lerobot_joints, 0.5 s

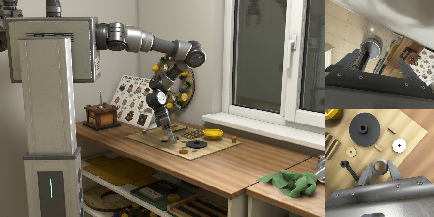R joints 60 71 -123 126 -61 -56 54, 197 -507 64, 2 -37 -93, -100 -2 -1, 45. L joints 155 38 -127 117 -78 47 -150, 409 307 564, -1 0 -100, 79 -61 -1, 110. Torso joints 877. Base. Camera -1752 -443 666, 97 -1 -23, -1 -100 -1
{"right_j1.pos": 60.3, "right_j2.pos": 70.6, "right_j3.pos": -123.0, "right_j4.pos": 125.9, "right_j5.pos": -61.0, "right_j6.pos": -55.6, "right_j7.pos": 54.3, "right_grip.pos": 41, "left_j1.pos": 155.0, "left_j2.pos": 37.8, "left_j3.pos": -126.7, "left_j4.pos": 117.1, "left_j5.pos": -77.6, "left_j6.pos": 46.9, "left_j7.pos": -150.2, "left_grip.pos": 100, "t1.pos": 876.6, "forward.pos": 0.0, "left.pos": 0.0, "turn_left.pos": 0.0}

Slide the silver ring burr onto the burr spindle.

{"right_j1.pos": 77.1, "right_j2.pos": 63.7, "right_j3.pos": -121.2, "right_j4.pos": 126.4, "right_j5.pos": -78.9, "right_j6.pos": -41.5, "right_j7.pos": 62.0, "right_grip.pos": 32, "left_j1.pos": 155.1, "left_j2.pos": 37.9, "left_j3.pos": -126.7, "left_j4.pos": 117.2, "left_j5.pos": -77.6, "left_j6.pos": 46.9, "left_j7.pos": -150.3, "left_grip.pos": 100, "t1.pos": 876.3, "forward.pos": 0.0, "left.pos": 0.0, "turn_left.pos": 0.0}
